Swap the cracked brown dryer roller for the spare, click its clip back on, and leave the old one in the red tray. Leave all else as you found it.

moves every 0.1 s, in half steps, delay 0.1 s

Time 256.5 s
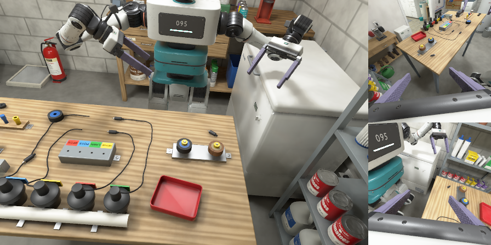C543 R471606442577563508516494401128e381604486 L586615441447567449432502573128e633621529

hold
B502500505
B508500519
B516500536
R503502496 L502502498 B522501551
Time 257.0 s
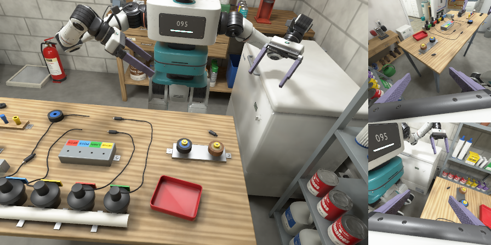C543 R475606438577563511520493402128e382604482 L589614443449567446429502570128e633621531

B526502560
B527502562
L502500501 B525501559
B521501550
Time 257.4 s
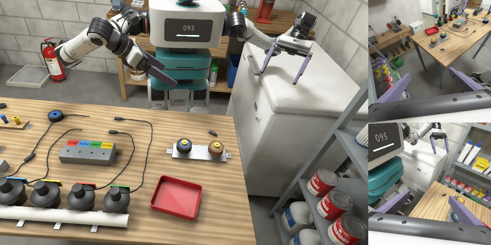C543 R494606423573563525537494407128e393604451 L606615448459567438417502556128e632622542

B515501536
L498500499 B508500519
hold
R495498502
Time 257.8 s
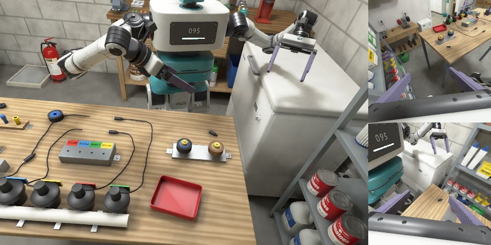C543 R504606416570563532546494411128e404604431 L613615452465567435412502548128e630622550

R497498501
hold
hold
hold
R500506491502514505496 L501504489499500515500
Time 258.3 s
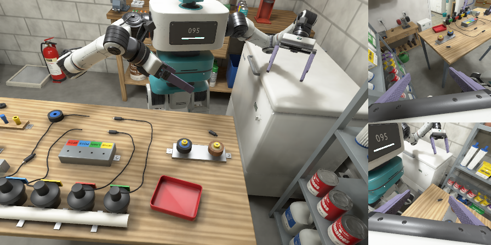C543 R503606417571563532546494411128e403604431 L613615452465567435413502548128e630622550

R503512481504528509492 L505508478497502530500
R502514479503532511500 L502508474497502535500
R502516479505532512488 L499506472499502536500
R501516478505532512500 L494506472499500536500
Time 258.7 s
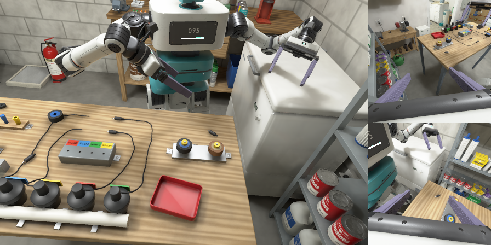C543 R504608414571567521530498405128e401602433 L613616448453559434414486549128e629623549

R501516478503532511496 L491506470497500535500
R500516479503532511500 L487504468497502535500
R500514479503532511496 L483502468497502535500
R501516478505532512500 L479500466497500535500
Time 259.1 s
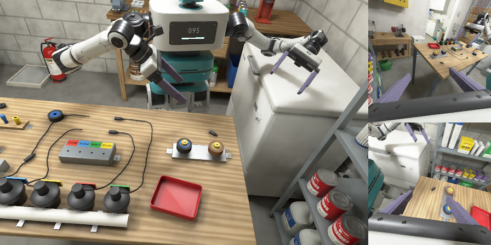C543 R504611409569573506506503400112e399600434 L611617441438543435422464551128e630625546

R500514479505532512497 L476500465498500533497
R500514479505532512500 L472504463500502521500
R500514479503532511496 L465508459503506504491e521480477
R499516481503532511500 L457512452508508486500e539448469
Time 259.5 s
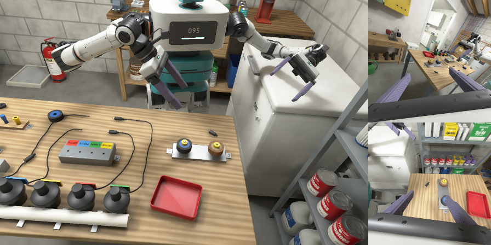C543 R504615404561579492480506402105e401598432 L606618433429527435433448552128e630627542

R497516480503532511496 L453514452510508473494
R499512486502524508500 L460510461507506474500
R498508490503518506500 L469506472505504482500
R499506493502514505500 L472506476503504486500
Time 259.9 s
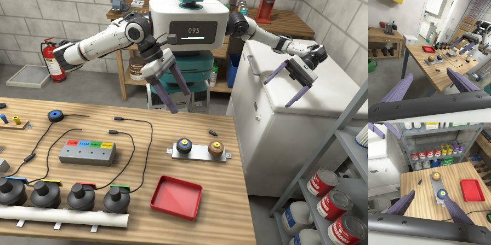C543 R503618400552583481459506409097e403596430 L596620423430541442429454554113e639613535

R499506493502514505500 L472506476503506486500
R498506492502512505496 L474504477505504487494e517446468
R498504492501510503500 L479504480504502488500
R498506495503510504500 L478502482504502488500
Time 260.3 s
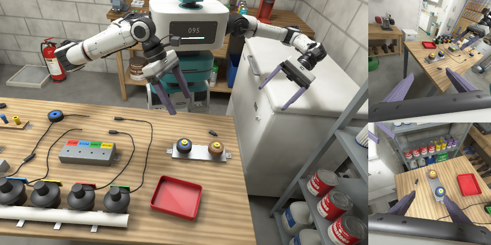C543 R503619398546586477449505414093e406595428 L590622418432550446427460555107e644600528

R500506496502512505500 L476504481504504488500
R501504494500510504500 L475504480503504490500
R499504493501510503500 L475502480503502490500e491538450
R498506492503512504496 L471502478504504488495e485540438
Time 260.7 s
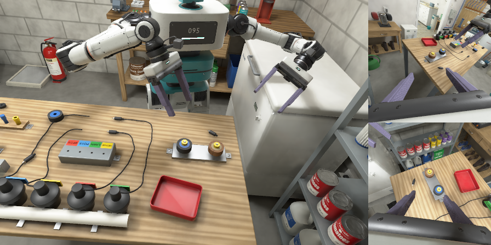C543 R503621397542587475442504419093e408594426 L585622414435557449425465556107e643606518

R497510489503520506500 L452506463506506480500e477534402
R497514485503528511492 L431508447507508474490
R496514482503532511500 L421504440508508472500
R497512485503530511500 L422502443509508471485
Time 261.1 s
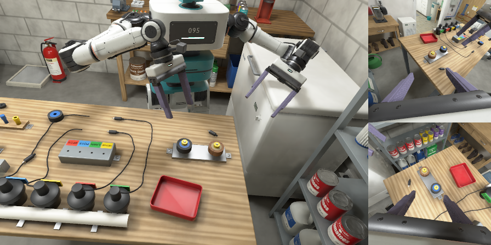C543 R502623394533590471430502429089e412593424 L574624406442568455423473558107e638614497

R498508492 L424502444509508471500
R499502497501504503500 L424504444508510472480
R500500500500502500500 L422504443508510472500
L422504443508508472489
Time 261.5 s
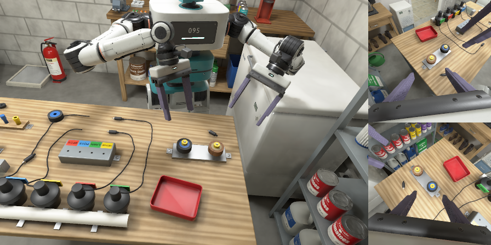C543 R502624392524592469421500439085e417591421 L556625393456582464423486562092e624609468

L424506444508508472500
L430516449507508474500
L450536462505506482500
L472552476502504492500
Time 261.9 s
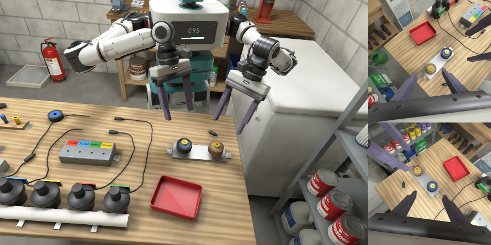C543 R502624392524592468420500440085e417591421 L540627381473592473425498566081e602598449

L490546490
R500500500 L496530498
L500514500
L500506500500500500500
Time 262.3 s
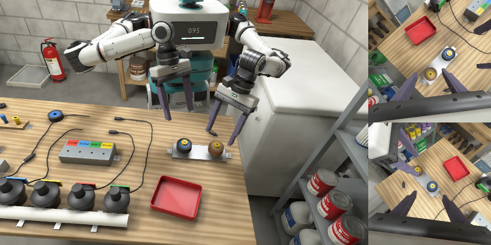C543 R502624392524592468420500440085e417591421 L536636378476594474426500568081e598600447

hold
hold
L500504500500500500471
L498518499
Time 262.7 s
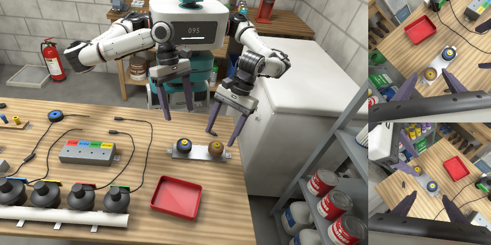C543 R502624392524592468420500440085e417591421 L536637378477594474426500568081e598601447

L498532499500500500460
L500536500500500500463
L500530500
L499524502
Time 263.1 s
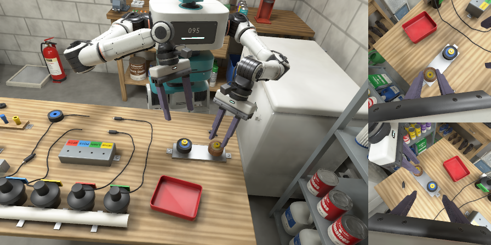C543 R502624392524592468420500440085e417591421 L536642377477594474426500568036e598604448

L500520500
L500512500
L500504500
hold
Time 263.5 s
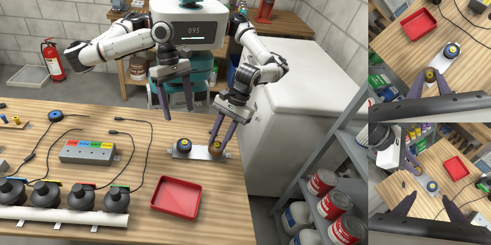C543 R502624392524592468420500440085e417591421 L536647377477594474426500568036e599606449

L500500500500500500464
hold
hold
hold
hold
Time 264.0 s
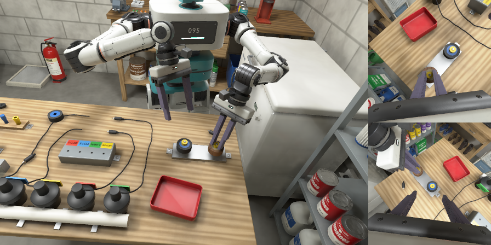C543 R502624392524592468420500440085e417591421 L536647377477594474426500568021e599606449

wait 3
L500488500
L500474500
L500462500
L501454503
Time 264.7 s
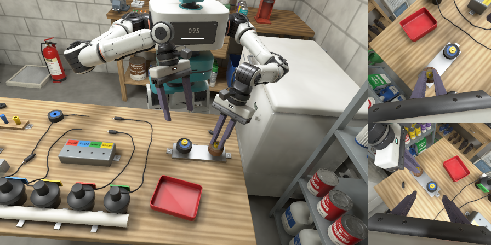C543 R502625392524592468420500440085e417591421 L536644377477594475426500568021e598605449

L500464518
L501464537
L504474565e530508516
L505490589
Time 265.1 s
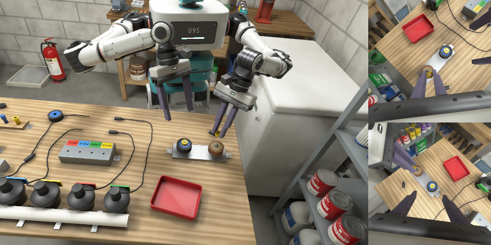C543 R502624392524592468420500440085e417591421 L536636383477594474426501567021e601602449

L505500598
L504502599
L504502599
L504502599e537504529
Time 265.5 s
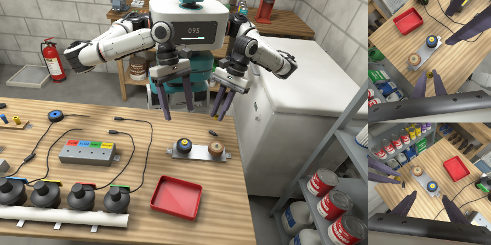C543 R502624392524592468420500440085e417591421 L537635405477593473426501567021e610606455

L505502598e540488528
L504502590e531492523
L503502572e518500517
L501502550e510500510
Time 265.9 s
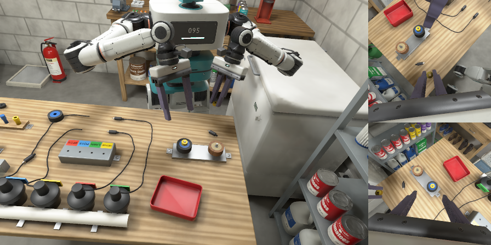C543 R502624392524592468420500440085e417591421 L538635425477593473426501568021e618605461

L500500525
hold
hold
hold
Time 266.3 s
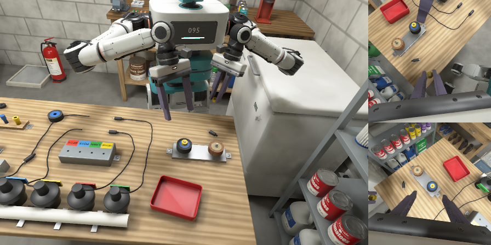C543 R502624392524592468420500440085e417591421 L538635430477594474426500568021e619605463

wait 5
R503500499
R520500492
R541502483
R561502474502500501500
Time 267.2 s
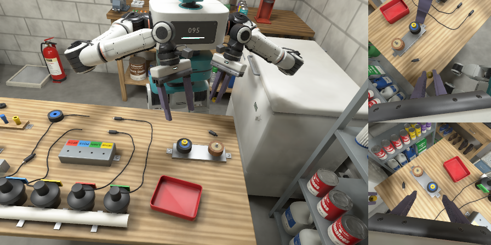C543 R504624392524592468420500440085e419591421 L538635430477594474426500568021e619605463

R579502467
R585502464
R587504465500500500500
R584512465
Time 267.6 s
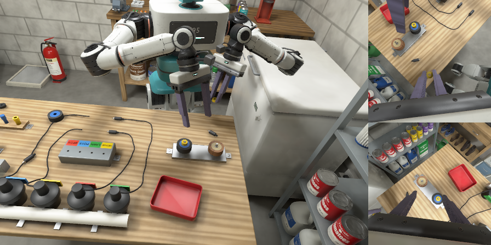C543 R517625386523592470420500440085e435590415 L538635430477594474426500568021e619605463

R578522469
R552538478
R526548489
R509538496
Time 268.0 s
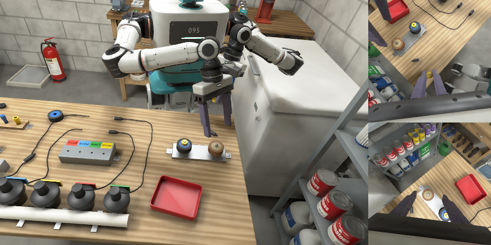C543 R536630378522593470420500440085e450590414 L538635430477594474426500568021e619605463

R502522496
R500512500500500500500
R500508500
hold
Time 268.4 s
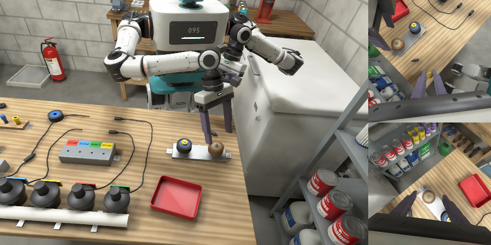C543 R537636378523592470420500440085e451593414 L538635430477594474426500568021e619605463

hold
hold
R499522502500500500493
R499544502500500500487
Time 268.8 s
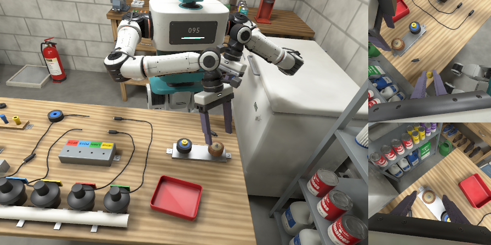C543 R537637378523592470420500440085e451593414 L538635430477594474426500568021e619605463

R498552499
R500550500
R500540500
R500526500
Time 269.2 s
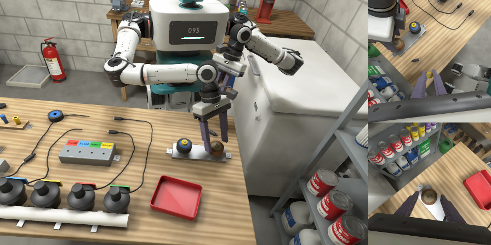C543 R537648378523593470420500440072e449599415 L538635430477594474426500568021e619605463

R500512500
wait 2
R500500500500500500460
R500500500500500500460
R500500500500500500460
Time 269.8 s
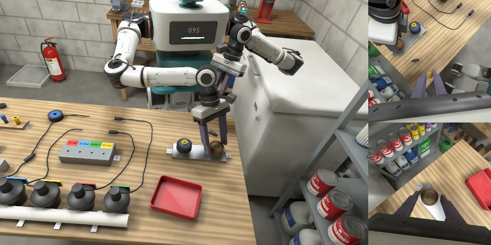C543 R537651378523592470420500440072e449601415 L538635430477594474426500568021e619605463

hold
R500500500500500500460
R500500500500500500490
R500500500500500500490
R500500500500500500490
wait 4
R500478500
